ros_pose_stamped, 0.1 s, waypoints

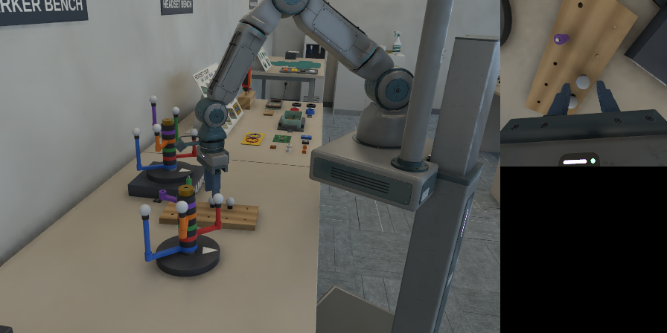R 367 400 70, -1 0 -100, 92 -39 0, 41. Base. Camera -360 1142 563, 58 -72 -37, -77 -63 3
pose: {position: {x: 0.3667, y: 0.4001, z: 0.0701}, orientation: {x: 0.833, y: 0.553, z: -0.003, w: 0.000}}
gripper: {position: 0.0413}
base: {forward: 0.0000, left: 0.0000, turn_left: 0.000}

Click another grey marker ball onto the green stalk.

pose: {position: {x: 0.3668, y: 0.4005, z: 0.0419}, orientation: {x: 0.833, y: 0.553, z: -0.003, w: 0.000}}
